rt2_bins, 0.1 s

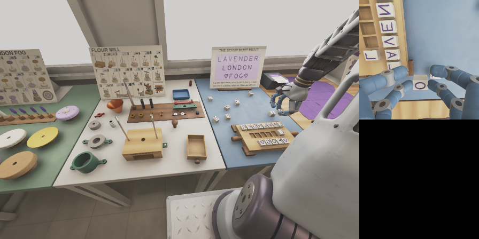R 710 -362 76, -1 1 -100, 100 -3 -1, 33, tips 18 -25 130, 18 24 131, -18 22 147, -18 -18 147. Base. Camera 322 182 489, 67 -7 -73, -10 -99 0

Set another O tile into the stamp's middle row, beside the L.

0 110 142 127 134 132 129 188 128 128 128 128 128 128 128 128 128 128 128 128 128 128 128
